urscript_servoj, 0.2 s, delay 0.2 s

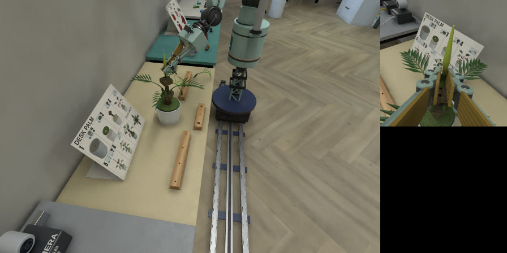R joints -70 45 105 -137 29 -25, 481 916 1072, 57 59 -58, 72 -69 0, 11. Torso joints 193. Base. Camera 219 1779 1583, 10 -68 -72, -99 -17 2
servoj([-1.2247, 0.7789, 1.8370, -2.3825, 0.5081, -0.4394])
rq_move(239)
set_torso([0.193])
set_base([0.000, 0.000, 0.0000])

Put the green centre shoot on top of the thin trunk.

servoj([-1.2237, 0.7920, 1.8446, -2.4236, 0.5283, -0.3911])
rq_move(254)
set_base([0.000, 0.000, -0.0001])
